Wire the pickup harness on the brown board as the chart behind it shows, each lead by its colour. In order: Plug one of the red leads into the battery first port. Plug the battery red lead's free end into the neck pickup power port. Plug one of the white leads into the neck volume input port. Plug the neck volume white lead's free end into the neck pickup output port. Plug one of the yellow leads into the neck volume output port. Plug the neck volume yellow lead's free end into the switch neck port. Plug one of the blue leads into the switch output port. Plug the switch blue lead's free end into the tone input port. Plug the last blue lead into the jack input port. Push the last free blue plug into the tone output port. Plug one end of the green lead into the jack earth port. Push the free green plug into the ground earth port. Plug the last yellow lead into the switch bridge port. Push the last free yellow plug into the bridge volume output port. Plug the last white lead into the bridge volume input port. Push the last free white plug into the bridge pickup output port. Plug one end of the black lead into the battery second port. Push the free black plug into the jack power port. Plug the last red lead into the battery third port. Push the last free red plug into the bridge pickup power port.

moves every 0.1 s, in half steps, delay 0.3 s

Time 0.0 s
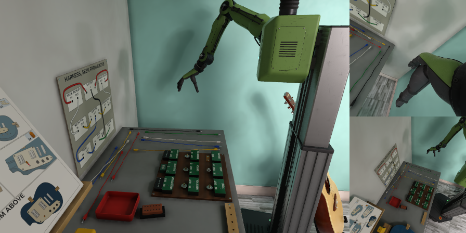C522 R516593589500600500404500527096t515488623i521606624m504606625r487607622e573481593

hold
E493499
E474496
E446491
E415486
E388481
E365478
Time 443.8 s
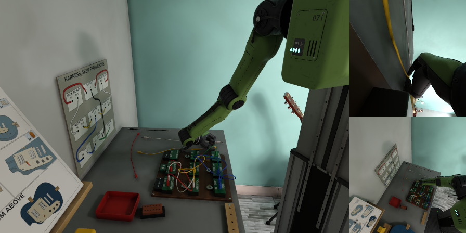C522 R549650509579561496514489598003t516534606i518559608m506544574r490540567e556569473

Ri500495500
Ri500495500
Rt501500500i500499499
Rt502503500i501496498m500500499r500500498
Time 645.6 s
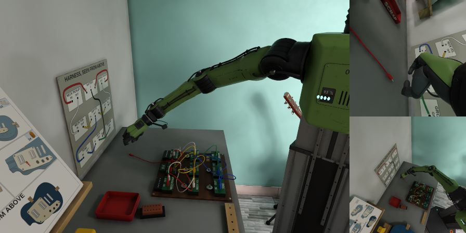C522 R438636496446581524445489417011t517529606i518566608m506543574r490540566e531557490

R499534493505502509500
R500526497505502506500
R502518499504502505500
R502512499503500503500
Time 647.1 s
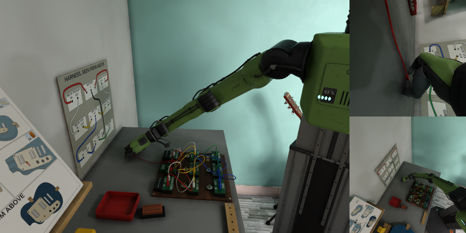C522 R438651494437570535444490418009t516530605i518565608m506543574r490540566e533574480

Ri500495500
Rt501503500i500495500
Rt502503500i501495500
Rt501499500i500499500
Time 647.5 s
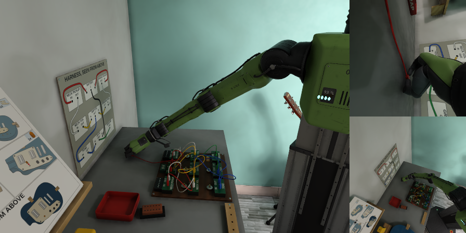C522 R437651494437570534444490418003t516533606i519559608m506543574r490540566e533574479

Rt501501499i500498498m500500499r500500499
Rt502503498i501496497m500500497r500500497
Rt502504498i501495497
R503504500t502505498i501495498m500500497r500500497
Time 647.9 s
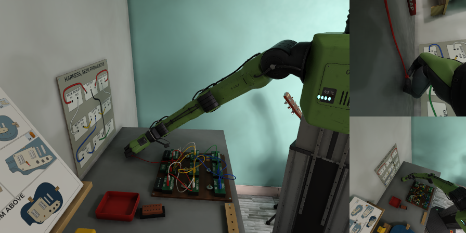C522 R437651494437569534444489418000t516534606i519556608m506543574r490540566e533574479

Rm500500497r500500497
Rm500500497
R503500500499500498500i501494498m500500497r500501497
R503494500497500497500
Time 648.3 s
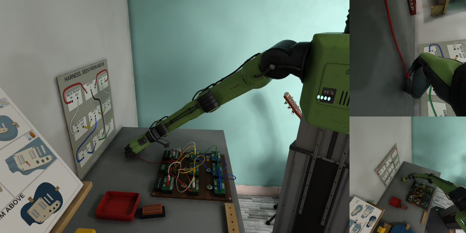C522 R437651494437570534444489418000t516535605i519555607m506543571r490540563e533574479

R501486502498500494500m500500497r500501497
R500476503498498494500t501504499i501496498m500500497r500501497
R500468500495498491500t500502499i500497498r500501498
R500462497494498490500i500498499m500501500r500501500
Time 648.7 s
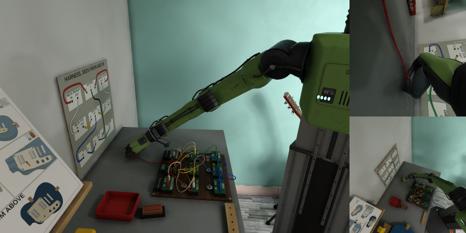C522 R437650494438571533444489418000t517535606i519555608m506544567r490541559e533573480

R500462500494498490500t500502499m500501501r500500502
R500466500494498490500m500500502
R502478499495498494500r500499502
hold
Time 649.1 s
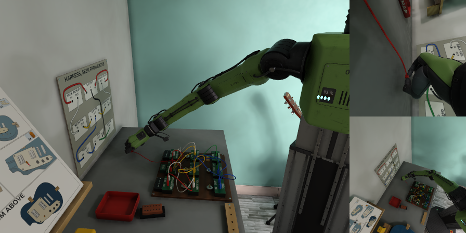C522 R437644494442575531444490418000t517535606i519555608m506544565r490542557e533566487

hold
hold
hold
R508490503490498495500i501496498m500500502r500500501
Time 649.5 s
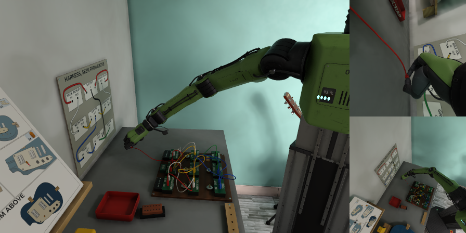C522 R438640494445579527445490417000t517535606i519555608m506544567r490541559e532560489

R518482508480496489500t501506497i501494496m500500501
R526474512476496484500t501509495i502491494m500501499r500501499
R530472511473498481500m500500497r500501497
R533472511472500477500t501510496i501490495m500500497
R536474508474500475500m500500497r500501498
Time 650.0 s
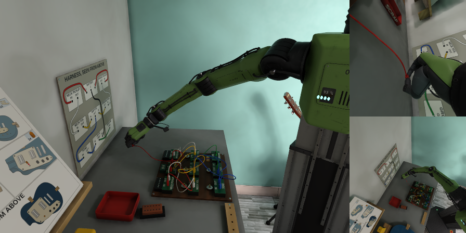C522 R440637495449584518445485418000t517535606i519555608m506544568r490541560e532558490

R538474507474502475500t502512494i501488493m500501498
R538476507475504474500t503514492i503486490r500501499
R539480506478504474500t503516491i504485489
R541482505478506474500r500500499
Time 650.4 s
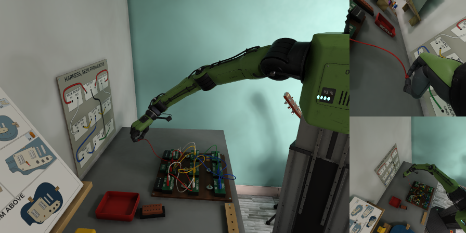C522 R448632496465594499442478421000t516535606i519555609m506544564r490543557e531553492

R539484503479508473500t502514493i503487491m500500499
R541486502481508472500t502510495i502490494
R541488502481508472500
R543490500481510472500
